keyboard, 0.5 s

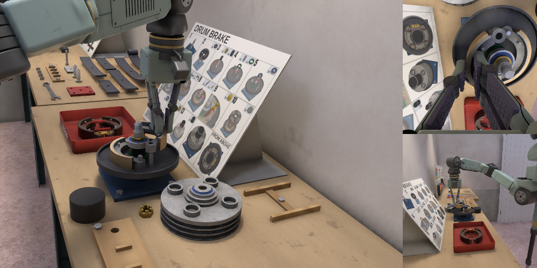R -55 292 732, -1 100 0, -91 -1 -42, 10. Base. Camera 410, 3 39 92, 100 -7 0

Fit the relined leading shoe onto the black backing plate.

> f7 w1 q1 x10
